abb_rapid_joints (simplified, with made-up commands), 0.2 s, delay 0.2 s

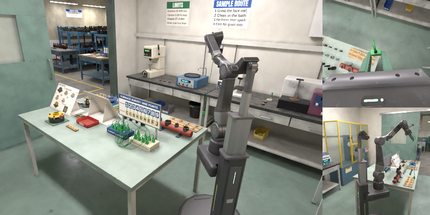R joints -7 8 43 -17 98 24, 494 -71 704, 53 -22 -82, -39 -92 0, 24. Torso joints 471. Base. Camera -1220 689 948, 92 -17 -36, -17 -99 4
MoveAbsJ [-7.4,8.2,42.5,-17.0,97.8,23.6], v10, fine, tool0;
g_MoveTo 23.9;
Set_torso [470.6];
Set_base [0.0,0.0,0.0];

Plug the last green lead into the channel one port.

MoveAbsJ [8.1,5.8,45.0,-16.4,97.8,22.4], v400, fine, tool0;
g_MoveTo 0.0;
Set_base [0.1,-0.1,0.0];
